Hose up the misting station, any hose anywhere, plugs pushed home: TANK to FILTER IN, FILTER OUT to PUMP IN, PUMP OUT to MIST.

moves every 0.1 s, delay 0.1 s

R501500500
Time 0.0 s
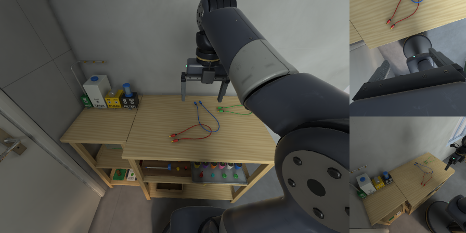C544 R521570345500600501600500496110e538527263

B501504500
B504513500
B509526500
B513539500
B515549500
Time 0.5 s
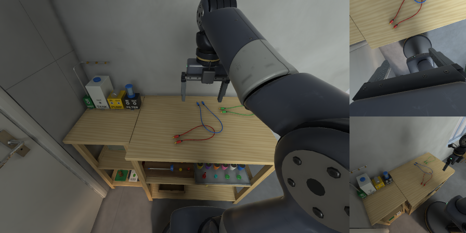C544 R521570345500600501600500496110e540528263

B517555499
B519558499
B519558500
B518555500
B515548499
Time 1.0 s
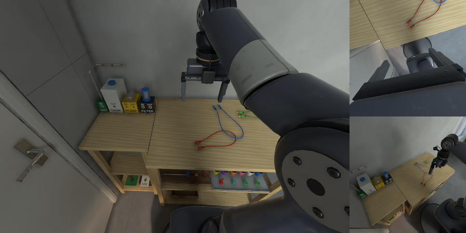C544 R521570345501600501600500496110e541527262

B512539499
B509528500
B505515500
R502499499
hold
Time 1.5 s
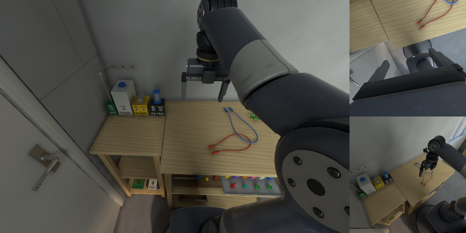C544 R522570345501600501600499496110e539527263

hold
hold
hold
hold
hold
R509509511502499500460
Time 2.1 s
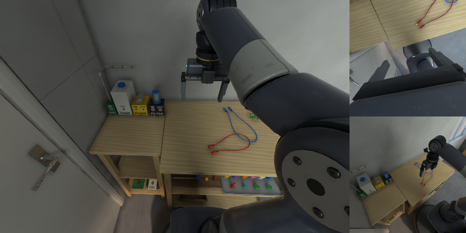C544 R521570345500600501600500496110e538527263

R518520523503498500460
R524528531504497500460
R527530535505497500460
R529531537506497500460
R529533538506496500460
